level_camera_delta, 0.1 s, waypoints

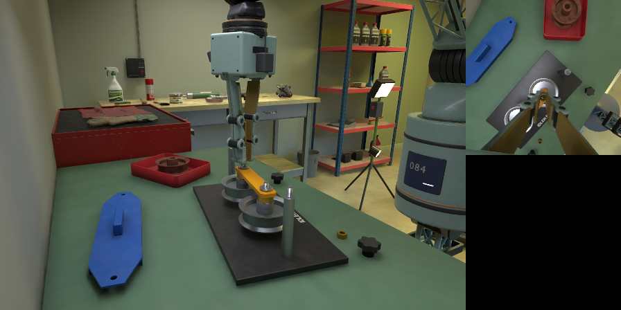R 22 180 657, -1 100 0, 64 0 77, 15. Camera 314, 0 28 96, 100 0 0

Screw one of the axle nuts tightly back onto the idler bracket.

R501505500500559499485
